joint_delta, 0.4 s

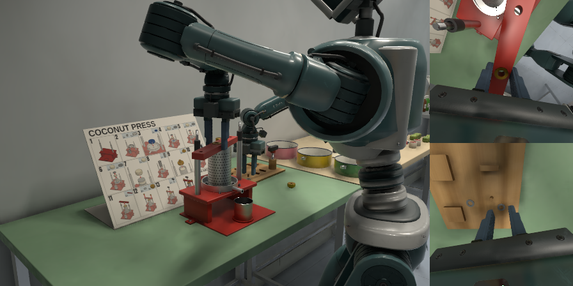R joints 80 66 -108 97 -98 64 129, 425 -374 40, 0 0 -100, -100 9 0, 27. L joints 113 27 -105 117 -74 78 -5, 359 62 250, 0 0 -100, -100 1 0, 32. Torso joints 437. Base. Camera -38 929 485, 41 -88 -24, -91 -42 0

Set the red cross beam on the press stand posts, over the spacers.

R500500500500500499500500 L511329583296566578293491 B500500500
